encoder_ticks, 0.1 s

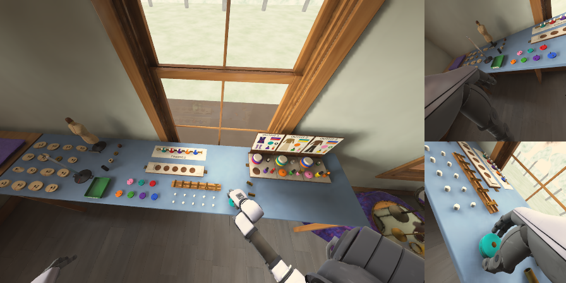R joints -27 -5 104 -13 -41 14, 311 -265 22, -1 0 -100, 98 -19 -1, 55, tips 15 11 125, 24 82 126, 5 81 125, -11 40 66, -27 38 59. L joints -13 43 124 28 -68 24, 430 400 239, 0 0 -100, -100 0 0, 96, tips 15 12 123, 26 -105 124, 5 -106 125, -16 -106 122, -40 -102 103. Torso joints 584. Base. Camera 219 -43 908, 47 -35 -81, -59 -81 0
1743,1994,3229,1897,1579,2213,55,15,11,125,24,82,126,5,81,125,-11,40,66,-27,38,59,1905,2535,3455,2370,1271,2320,96,15,12,123,26,-105,124,5,-106,125,-16,-106,122,-40,-102,103,584,0,0,2048

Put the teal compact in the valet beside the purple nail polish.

1743,1994,3229,1896,1580,2213,47,15,15,125,24,78,126,5,76,125,-11,40,66,-27,38,59,1905,2535,3455,2370,1271,2320,96,15,12,123,26,-105,124,5,-106,125,-16,-106,122,-40,-102,103,584,0,0,2048
